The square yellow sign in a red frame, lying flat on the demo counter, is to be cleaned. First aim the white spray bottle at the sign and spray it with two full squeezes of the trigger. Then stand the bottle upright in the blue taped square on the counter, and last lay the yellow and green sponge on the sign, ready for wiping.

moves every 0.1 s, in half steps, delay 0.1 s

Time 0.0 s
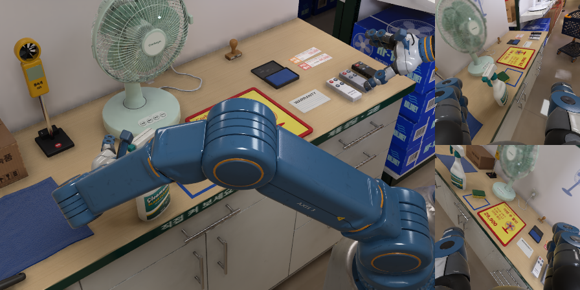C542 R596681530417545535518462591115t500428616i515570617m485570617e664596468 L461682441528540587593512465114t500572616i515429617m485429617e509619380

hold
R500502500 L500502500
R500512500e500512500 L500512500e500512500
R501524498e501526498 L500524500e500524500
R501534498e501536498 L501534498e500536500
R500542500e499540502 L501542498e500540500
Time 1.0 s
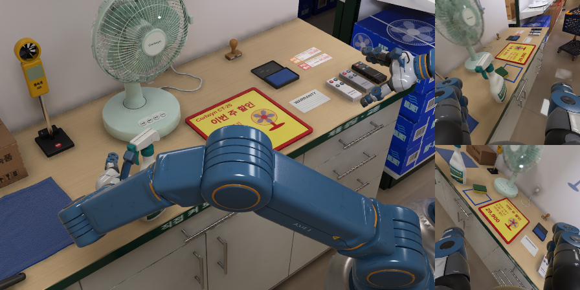C542 R596693530417545535518462591115t500428616i515570617m485570617e663609469 L461695441528540587593512465114t500572616i515429617m485429617e509631380

R501538498e501538498 L501538498e500538500
R500538500e500538500 L501536498e500538500
R502540501e500540500 L500538500e500540500
R498540499e500540500 L502540501e500540500
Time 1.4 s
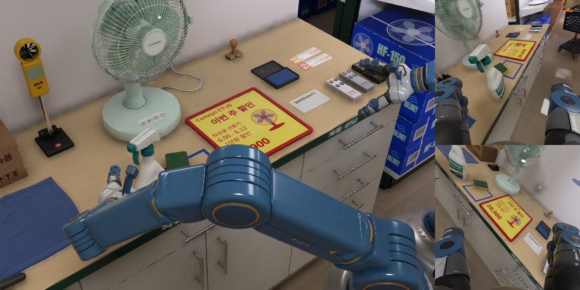C542 R596704530418545535518462591115t500428616i515570617m485570617e663618470 L461705441528540587593512465114t500572616i515429617m485429617e509640380

R500536500e500540496 L500538500e500538500
R501538498e501540498 L500538500e500540500
R501538498e500540500 L501538498e500540500
R500540500e500540500 L501540498e500540500
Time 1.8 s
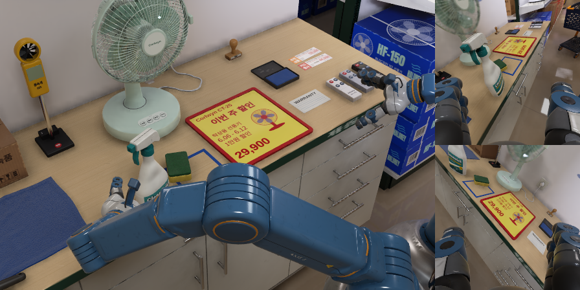C542 R596712530417545535518462591115t500428616i515570617m485570617e663627469 L461714442528540587593512465114t500572616i515429617m485429617e509649380

R500540500e500540500 L500540500e500540500
R502540501e500540500 L500540500e500540500
R500536500e499538497 L500536500e500538500
R501530498e500536491 L500530500e503536499
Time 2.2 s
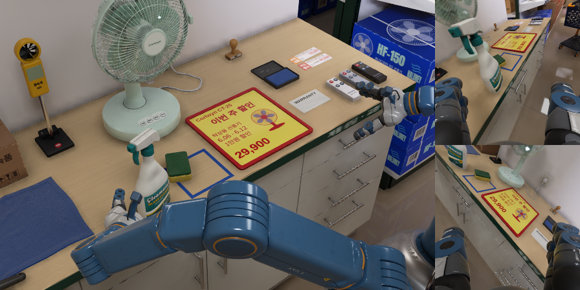C542 R596722530418545535518462591115t500428616i515570617m485570617e663636470 L461723441528540587593512465114t500572616i515429617m485429617e509658380

R501518498e502528488 L500518500e504526500
Re501514494 L501506498
hold
hold
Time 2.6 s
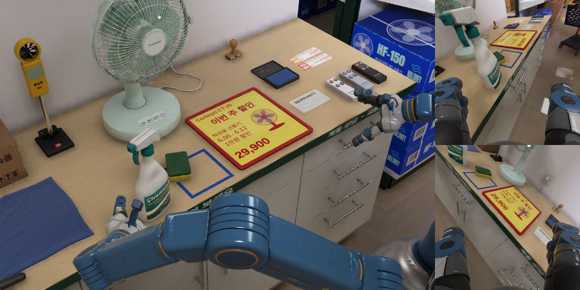C542 R596726530417545535518462591115t500428616i515570617m485570617e664641467 L461727441528540587593512465114t500572616i515429617m485429617e510664380

R500502500
L500502500
hold
Lt500503498i500497498m500497498
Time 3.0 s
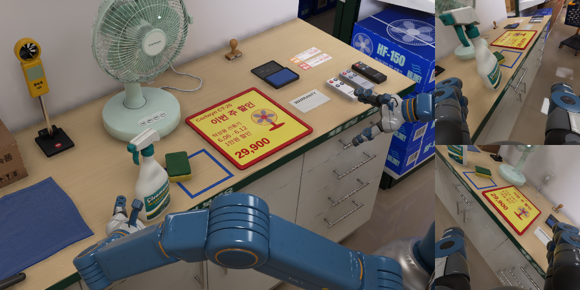C542 R596726530417545535518462591115t500428616i515570617m485570617e664641468 L461727441528540587593512465114t500572616i515429617m485429617e509664380

Lt500510494i500490494m500490494
Lt500516488i500483489m500483489
Lt500517486i500482487m500482487
hold
